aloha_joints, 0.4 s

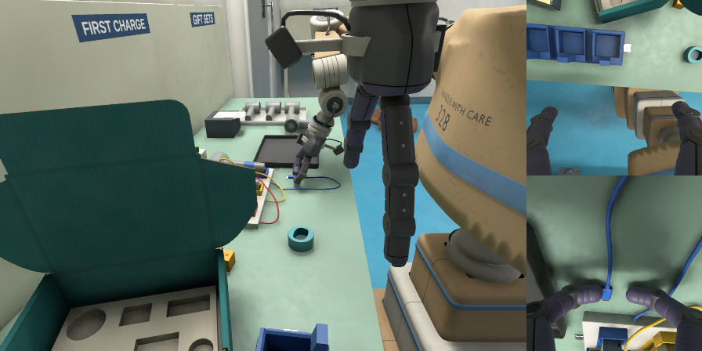R joints 107 44 -120 138 -69 -33 90, 361 -282 3, 40 -1 -91, 1 100 0, 23, tips 0 -20 130, 0 20 131. L joints 157 29 -119 113 -76 52 -104, 319 240 273, 0 0 -100, 0 -100 0, 126, tips 0 75 146, 0 -74 147. Torso joints 394. Base. Camera 397 482 419, 6 -88 -47, -100 -4 -5
[2.743, 0.508, -2.071, 1.976, -1.325, 0.908, -1.811, 1.00, 0.000, 0.075, 0.146, 0.000, -0.074, 0.147, 1.860, 0.767, -2.103, 2.406, -1.201, -0.572, 1.576, 0.18, 0.000, -0.020, 0.130, 0.000, 0.020, 0.131, 0.394, 0.000, 0.000, 0.000]

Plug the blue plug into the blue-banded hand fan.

[2.742, 0.507, -2.071, 1.975, -1.325, 0.908, -1.811, 1.00, 0.000, 0.075, 0.146, 0.000, -0.074, 0.147, 1.845, 0.760, -2.111, 2.399, -1.207, -0.588, 1.614, 0.18, 0.000, -0.020, 0.130, 0.000, 0.019, 0.130, 0.394, 0.000, 0.000, 0.000]
